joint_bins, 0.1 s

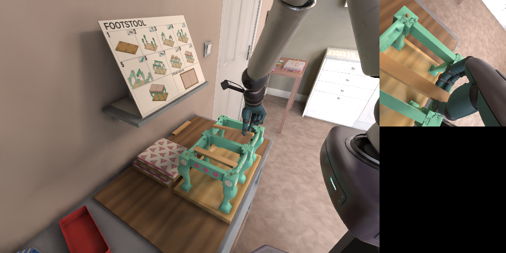R joints -2 40 -35 122 -1 20 75, 351 -218 242, 0 26 -97, -19 -95 -26, 21, tips 15 27 125, 24 64 126, 6 64 125, -10 43 56, -22 42 51. Torso joints 866. Base. Camera 340 432 659, 30 -78 -55, -93 -36 1

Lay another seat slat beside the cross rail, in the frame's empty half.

128 128 128 128 128 128 128 17 128 128 128 128 128 128 128 128 128 128 128 128 128 128 128 128 128 128 128
